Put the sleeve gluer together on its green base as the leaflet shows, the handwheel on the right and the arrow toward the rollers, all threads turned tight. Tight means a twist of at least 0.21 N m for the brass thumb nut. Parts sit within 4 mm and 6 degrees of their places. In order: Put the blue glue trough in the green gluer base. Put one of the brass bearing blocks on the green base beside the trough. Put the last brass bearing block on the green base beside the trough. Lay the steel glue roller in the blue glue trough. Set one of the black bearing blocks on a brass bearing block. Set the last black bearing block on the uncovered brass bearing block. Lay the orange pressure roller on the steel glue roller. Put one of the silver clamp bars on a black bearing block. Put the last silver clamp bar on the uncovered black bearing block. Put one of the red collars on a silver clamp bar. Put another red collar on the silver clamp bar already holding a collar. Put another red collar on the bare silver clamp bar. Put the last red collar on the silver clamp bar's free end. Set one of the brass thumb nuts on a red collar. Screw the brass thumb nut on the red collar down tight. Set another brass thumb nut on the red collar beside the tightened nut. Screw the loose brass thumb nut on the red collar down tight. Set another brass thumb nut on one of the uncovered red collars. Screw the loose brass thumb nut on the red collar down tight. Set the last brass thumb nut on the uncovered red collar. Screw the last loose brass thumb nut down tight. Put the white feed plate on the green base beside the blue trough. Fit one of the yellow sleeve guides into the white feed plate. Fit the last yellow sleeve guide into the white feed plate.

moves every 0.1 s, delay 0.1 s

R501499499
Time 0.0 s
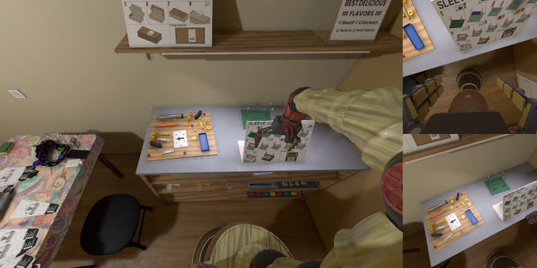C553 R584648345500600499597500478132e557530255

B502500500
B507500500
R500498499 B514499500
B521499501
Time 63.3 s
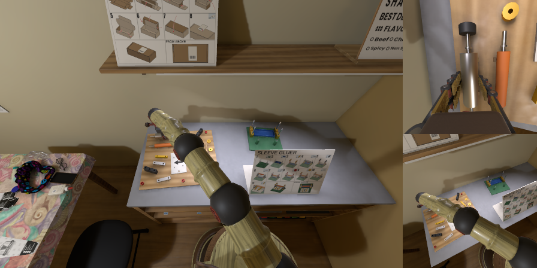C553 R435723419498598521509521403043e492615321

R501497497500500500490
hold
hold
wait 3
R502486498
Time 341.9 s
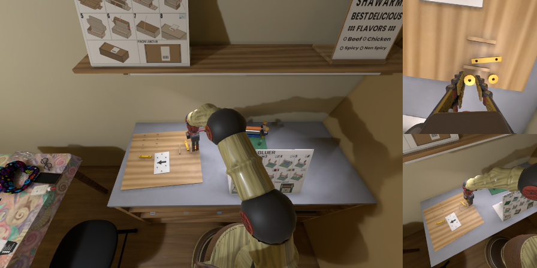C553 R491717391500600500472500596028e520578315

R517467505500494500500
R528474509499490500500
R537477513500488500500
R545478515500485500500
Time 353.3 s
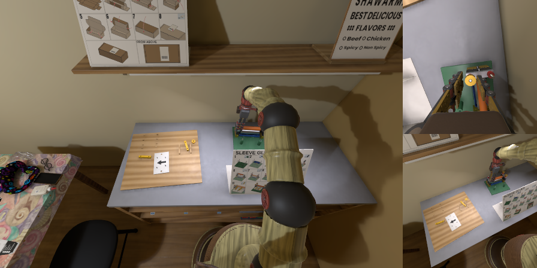C553 R569699421499600500507501600037e560582326

R500498499500442500500
R500498498500442500500
R501498498501441500500
R500498498501445500500
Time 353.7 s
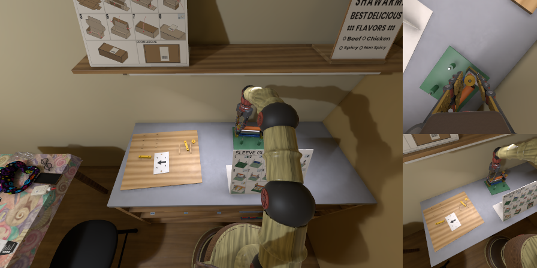C553 R569699421500600499432501573037e560583326

R501498498500464500500
hold
hold
R501498499500500500463
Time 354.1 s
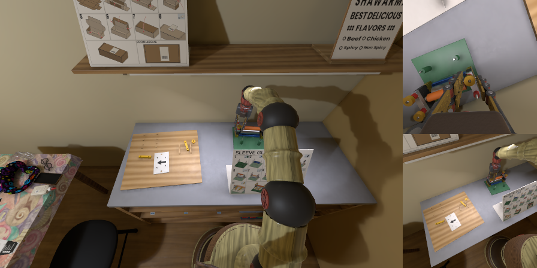C553 R569699421500600499408500538037e560583326

hold
hold
hold
hold
hold
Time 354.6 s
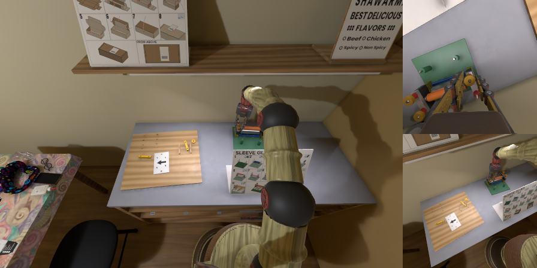C553 R569699421500600499408500538029e560583326

hold
hold
R500498499501504500500
R500498499501523501500
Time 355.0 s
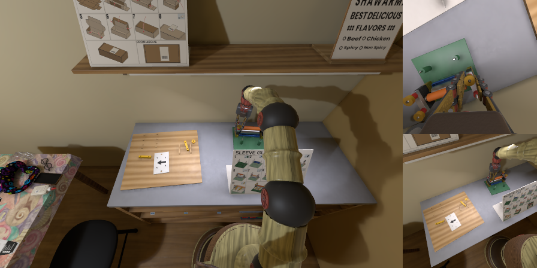C553 R569699421500600499408500539027e560583326

R500498499500544501500
R501498498500556501500
R501498498500558501500
R501498498500558500500
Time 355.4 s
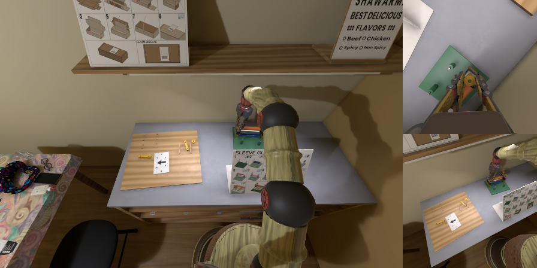C553 R569699421500600499446501584027e560583326

R501498498500559500500
R501498497500559500500
R501498497500559501500
R501498497500558501500
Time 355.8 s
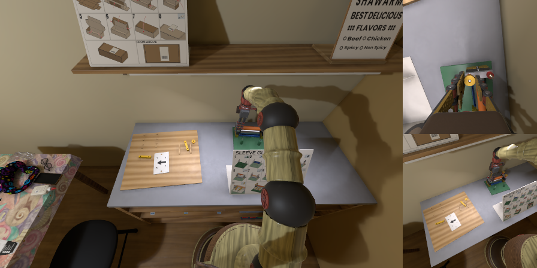C553 R569699421500600499526501597027e560583325

R500498496500558500500
R500498496500558500500
R500498496500559500500
R500498496500559501500
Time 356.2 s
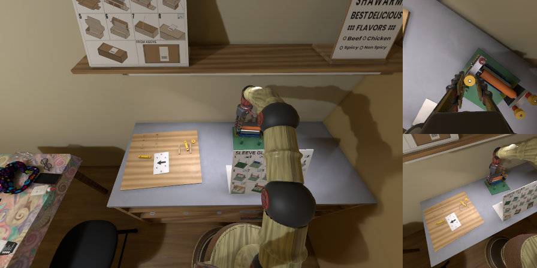C553 R569699421500600500588500547027e559582325

R499498496499558501500
R499498496499558501500
R499498496499559501500
R499498496499559501500
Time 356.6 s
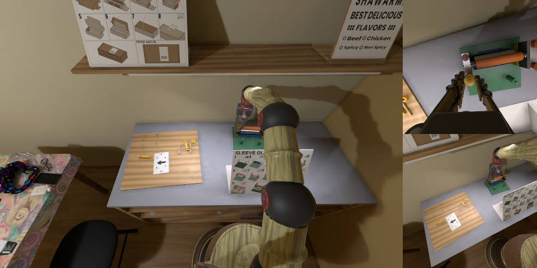C553 R569699421500600500595500468027e559582325

R498498496500558501500
R498498497500558501500
R498498497500559502500
R498498497500559502500
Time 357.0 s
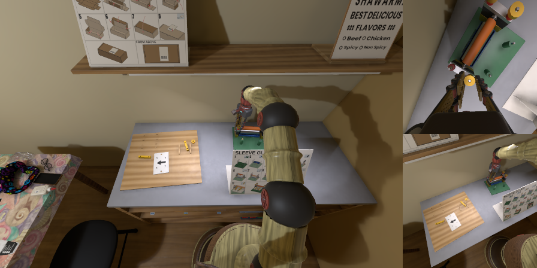C553 R569699421501600499540499409027e559582325

R498498497500558501500
R498498498500558501500
R498498498500558501500
R498498498501559501500
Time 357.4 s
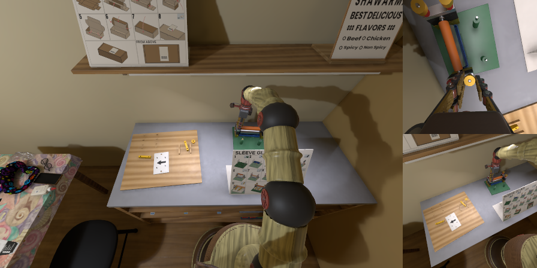C553 R569700421500600499460499408027e559583326

R498498498501559501500
R498498499500558501500
R499498499500554501500
R499498499500536501500
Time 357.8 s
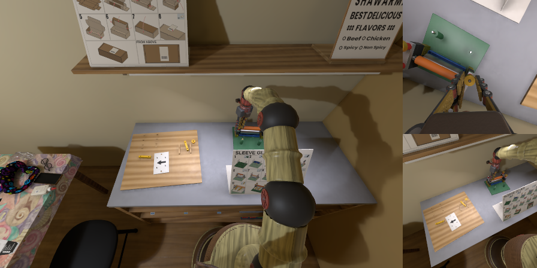C553 R569700421500600499406500466027e559583326

hold
hold
hold
R499498499501500501510
R499498499501500501509
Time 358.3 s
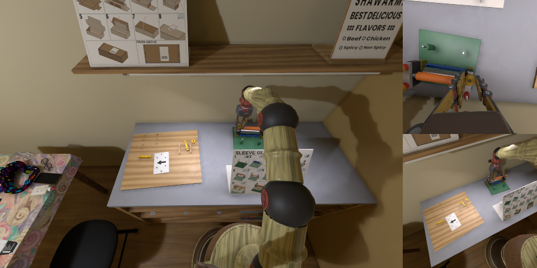C553 R569700421500600499401500488027e559583326

hold
hold
hold
R501498498500499500500
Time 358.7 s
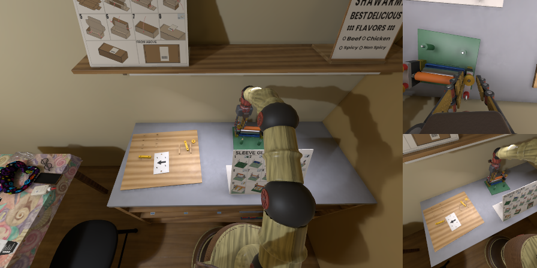C553 R569700421500600500401500488036e559583326

R502498498500487500500
R501498498500466500500
R501498499500449500500
R501498499500442500500
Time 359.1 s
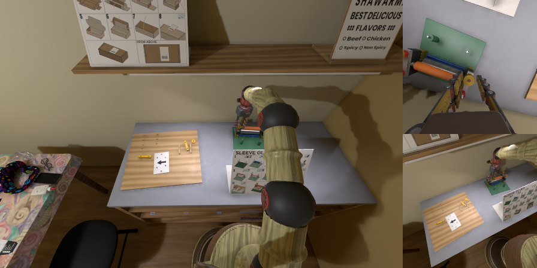C553 R569700421500600499409500459036e560583326

R501498499500441500500
R501498498500442500500
R500498498500442500500
R500498498500441500500
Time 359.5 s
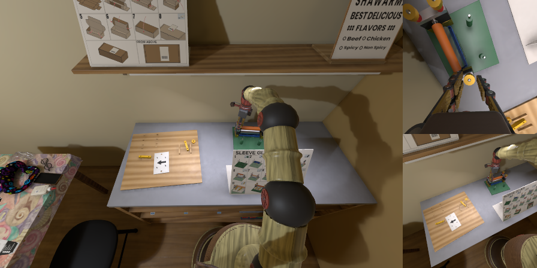C553 R569700421500600499468499405036e560583326

R501498499501441500500
R501499499501442500500
R501498498500442500500
R501498498500442500500
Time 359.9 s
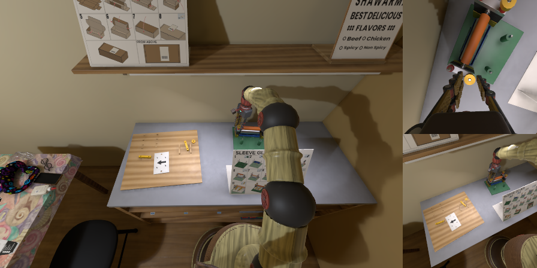C553 R569700421500600500548500412036e560583326

R501498499500441500500
R501498499500442500500
R500498499500442499500
R500498498501442500500
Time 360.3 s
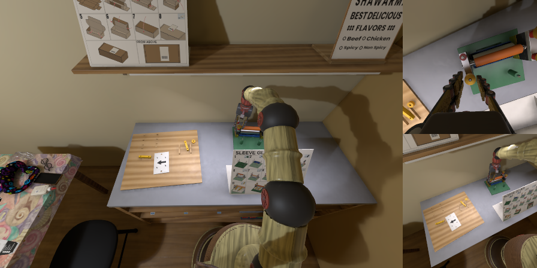C553 R569700421499600499597500475036e560583326

R500498498500441500500
R502498498500441500500
R501498499500442500500
R501499498501442500500
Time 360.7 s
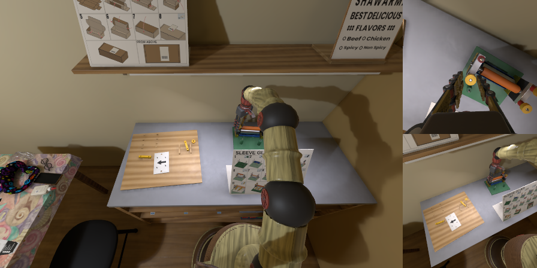C553 R569700421500600499584501555036e560583326

R500498499501442500500
R501498498500441500500
R501497499500441500500
R501498499501442500500
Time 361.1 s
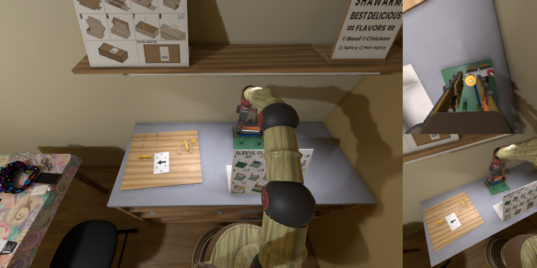C553 R569700421499600499517501599036e560583326

R500498499501442500500
R500498498500442499500
R500498498500441499500
R501498498500441500500
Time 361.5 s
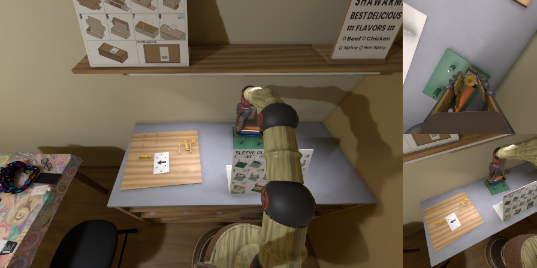C553 R569699421500600499440501580036e560583326

R501498498500454500500
R501498499501476500500
hold
hold
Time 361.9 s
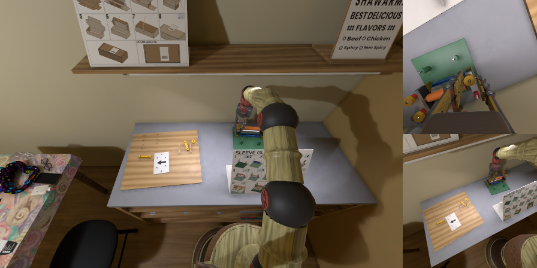C553 R569700421500600500408500538036e559583326

R501498499500501500464
hold
hold
hold
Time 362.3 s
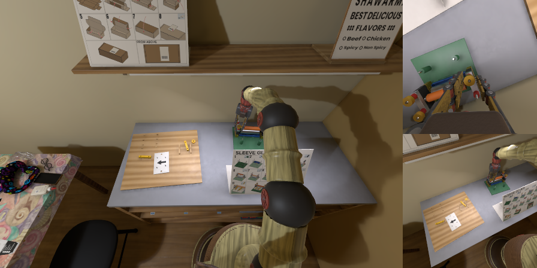C553 R569700421500600499408500539036e560583326

hold
hold
hold
hold
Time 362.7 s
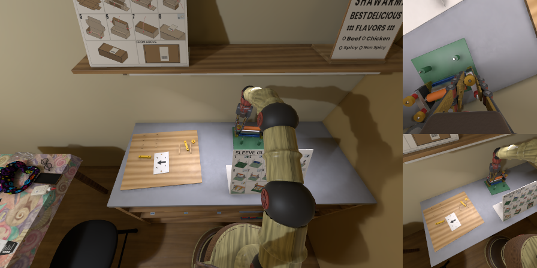C553 R569700421500600499408500539028e559583326

R500498498500512501500
R500498498500534501500
R500498498500551501500
R500498498500557501500
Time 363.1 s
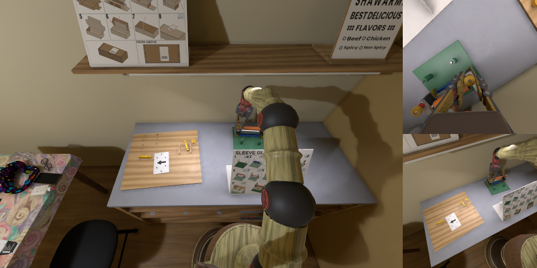C553 R569700421500600499424501564027e559583326

R500498498500558501500
R500498498500559501500
R500498498500559501500
R500498498500559501500
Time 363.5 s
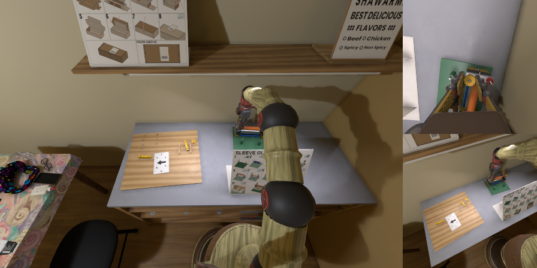C553 R569700421500600499495501600027e559583326

R500498497500558501500
R500498497500558501500
R500498497500559501500
R500498497500559500500
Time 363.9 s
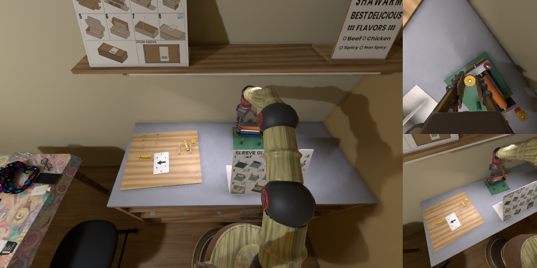C553 R569700421500600499569501572027e559583325

R500498496500559500500
R500498496500559501500
R500498496500559501500
R499498496500558501500
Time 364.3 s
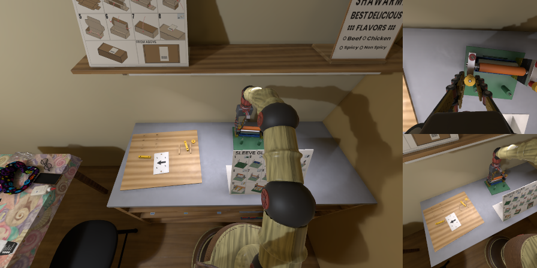C553 R569700421500600500600500497027e559583325

R499498496500558501500
R499498496499559501500
R499498496499559501500
R499498496500558501500
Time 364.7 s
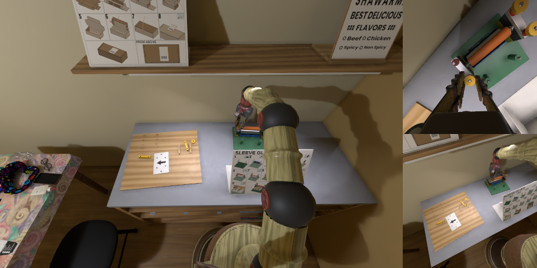C553 R569700421500600500566500425027e559583325

R498498497500558501500
R498498497500559501500
R498498497500559502500
R498498497500558502500
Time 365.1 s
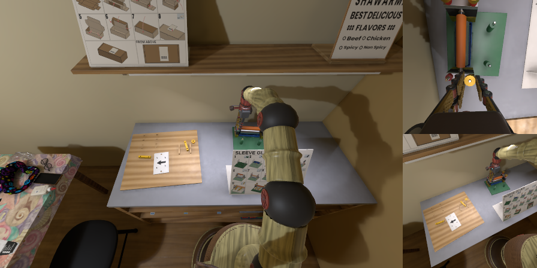C553 R569700421501600499490499400027e559583325

R498498498500558501500
R498498498500559501500
R498498498500559501500
R498498498500559501500
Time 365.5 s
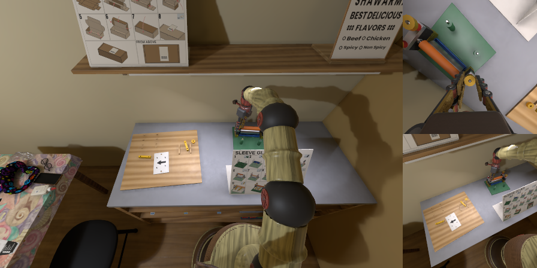C553 R569700421500600499420500440027e559583326

R499498498501546501500
R499498498501524501500
hold
hold
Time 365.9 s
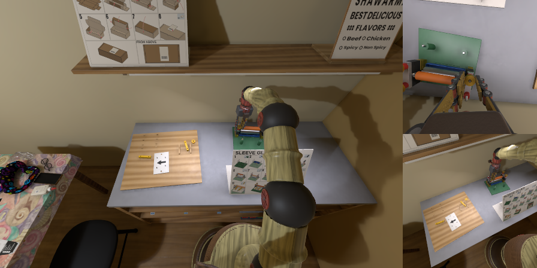C553 R569700421500600500401500487027e559583326

R499498499500500500510
R499498499500500500509
hold
hold
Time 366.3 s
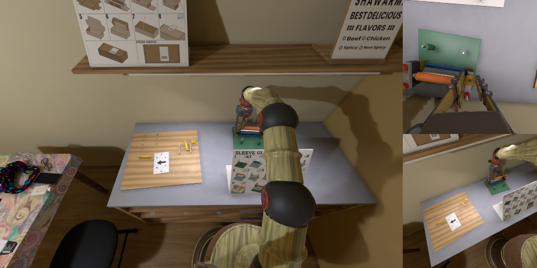C553 R569700421500600499401500488030e559583326

hold
hold
R501498498500496501500
R501498498500477501500
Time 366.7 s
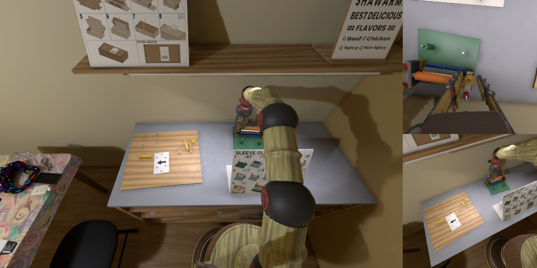C553 R569700421500600499401500487036e560583326

R501498498500456500500
R501498498500444499500
R500498499500442500500
R500498499500442500500
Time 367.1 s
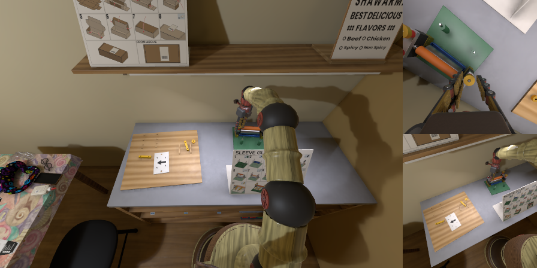C553 R569700421500600499426499433036e560583326

R501498499501442500500
R501498498500441500500
R501498498500441500500
R501498499500442500500
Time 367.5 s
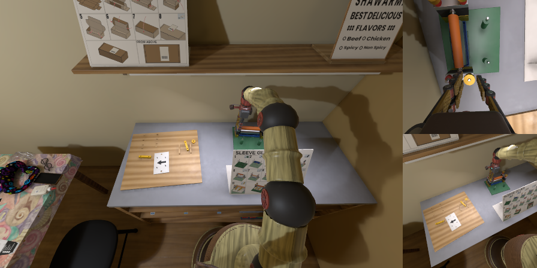C553 R569700421500600499499499400036e560583326

R501498498500442500500
R501498498500442500500
R500498498500441500500
R500498499500441500500
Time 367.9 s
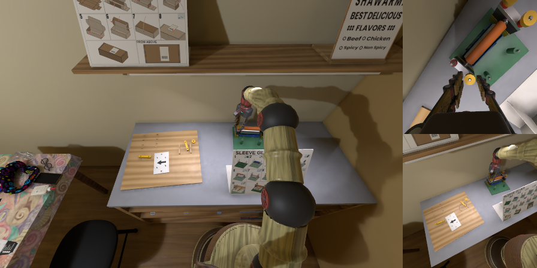C553 R569700421500600499572500431036e560583326

R501498499501442500500
R501498499501442500500
R501498498500442500500
R501498499500442500500
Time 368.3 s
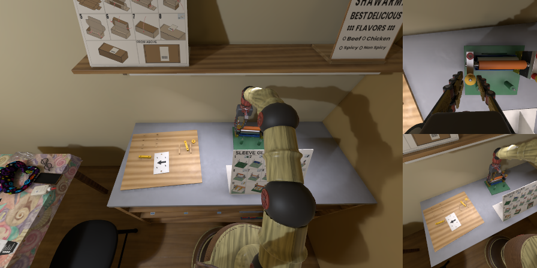C553 R569700421500600500600501506036e560583326

R501498499500442500500
R501499498500441500500
R500498498501441499500
R500498498501442500500
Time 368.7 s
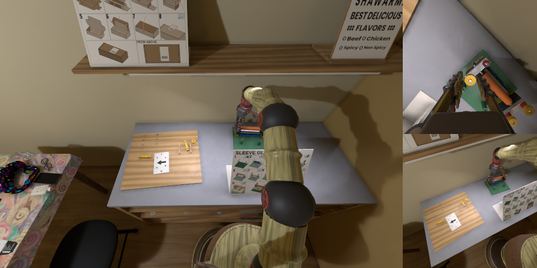C553 R569700421499600499563501577036e560583326

R500497498500442500500
R501498499500442500500
R501499499500441500500
R501499499501441500500
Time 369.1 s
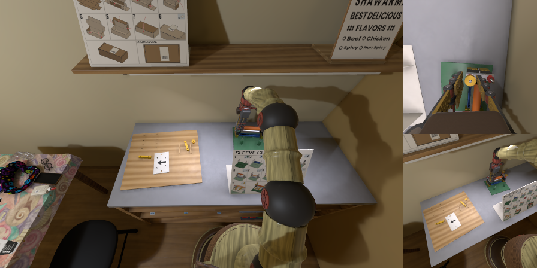C553 R569700421500600499487501599036e560583326

R501498498501442500500
R501498498501442500500
R501497498500445500500
R500498499500464500500
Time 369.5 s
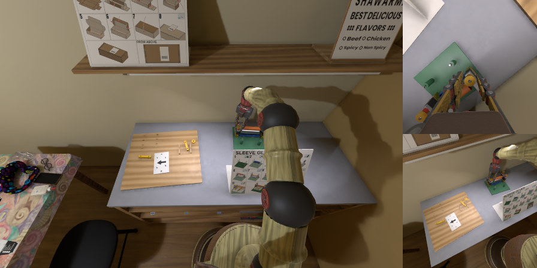C553 R569700421499600500418500558036e560583326

R500498499
hold
R501498498500500500464
hold
hold
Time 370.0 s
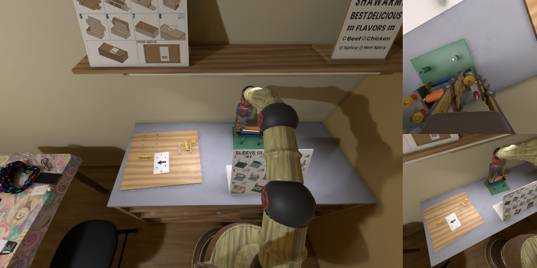C553 R569700421499600499408500538036e560583326

hold
hold
hold
hold
